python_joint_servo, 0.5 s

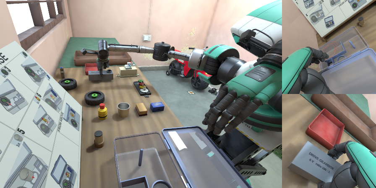R joints 109 58 -87 50 52 -90 87, 606 -630 47, 0 1 -100, -10 -100 -1, 53, tips 15 11 125, 24 79 125, 7 79 125, -10 41 58, -22 40 53. L joints 131 52 -69 131 89 -103 77, 423 115 237, -1 0 -100, -100 0 1, 96, tips 15 12 123, 21 -106 124, 4 -106 125, -13 -107 122, -28 -104 102. Torso joints 111. Base. Camera 737 279 452, -37 -77 -52, -92 39 8
right.servo_j([1.895, 1.011, -1.526, 0.878, 0.904, -1.579, 1.521])
right.gripper.move(0.053)
right.move_thumb(0.015, 0.011, 0.125)
right.move_index(0.024, 0.079, 0.125)
right.move_middle(0.007, 0.079, 0.125)
right.move_ring(-0.010, 0.041, 0.058)
right.move_little(-0.022, 0.040, 0.053)
left.servo_j([2.278, 0.908, -1.206, 2.282, 1.561, -1.799, 1.343])
left.gripper.move(0.096)
left.move_thumb(0.015, 0.012, 0.123)
left.move_index(0.021, -0.106, 0.124)
left.move_middle(0.004, -0.106, 0.125)
left.move_ring(-0.013, -0.107, 0.122)
left.move_little(-0.028, -0.104, 0.102)
torso.move(0.111)
base.move(0.000, 0.000, 0.000)

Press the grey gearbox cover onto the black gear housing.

right.servo_j([2.037, 1.306, -1.534, 1.366, 0.938, -1.620, 1.341])
right.gripper.move(0.038)
right.move_thumb(0.017, 0.044, 0.118)
right.move_index(0.023, 0.062, 0.123)
right.move_middle(0.006, 0.062, 0.121)
right.move_ring(-0.010, 0.041, 0.057)
right.move_little(-0.022, 0.042, 0.051)
left.servo_j([2.280, 0.907, -1.205, 2.280, 1.562, -1.801, 1.342])
